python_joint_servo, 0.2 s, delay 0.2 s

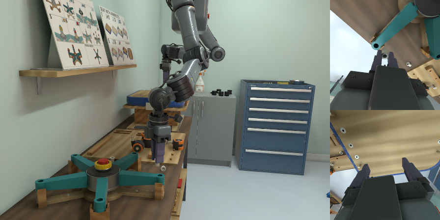R joints -43 16 -2 141 59 -102 -45, 170 -329 312, 0 0 -100, 0 -100 0, 94. L joints -19 17 75 65 -61 -64 20, 52 662 130, 1 0 -100, 59 -81 1, 20. Torso joints 661. Base. Camera -98 1544 474, 14 -97 -19, -99 -15 3
right.servo_j([-0.758, 0.278, -0.038, 2.462, 1.021, -1.777, -0.790])
right.gripper.move(0.094)
left.servo_j([-0.327, 0.300, 1.308, 1.129, -1.062, -1.109, 0.344])
left.gripper.move(0.020)
torso.move(0.661)
base.move(0.000, 0.000, 0.000)

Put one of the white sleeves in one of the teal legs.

right.servo_j([-0.758, 0.279, -0.039, 2.462, 1.020, -1.776, -0.788])
left.servo_j([-0.316, 0.354, 1.335, 1.023, -0.967, -1.093, 0.369])
left.gripper.move(0.000)
